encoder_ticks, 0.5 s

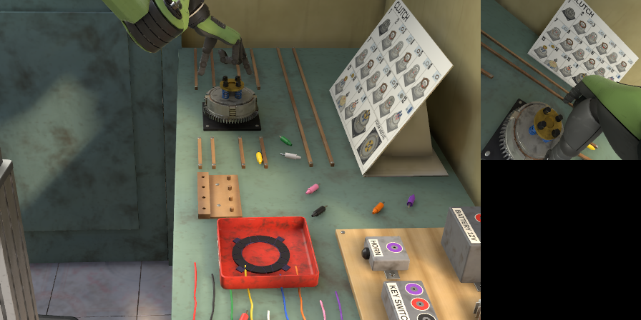R joints -5 40 95 -93 89, 361 -507 129, -8 -6 -99, 4 -100 5, 70, tips 15 -11 123, 15 104 124, 6 44 75, -10 40 66. Torso joints 918. Base. Camera -1148 -604 814, 85 3 -53, 5 -100 3
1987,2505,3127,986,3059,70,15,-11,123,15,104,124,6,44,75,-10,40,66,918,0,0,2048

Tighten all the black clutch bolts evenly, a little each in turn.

1989,2502,3127,967,3085,31,15,18,124,15,79,125,6,44,75,-10,40,65,918,0,0,2048
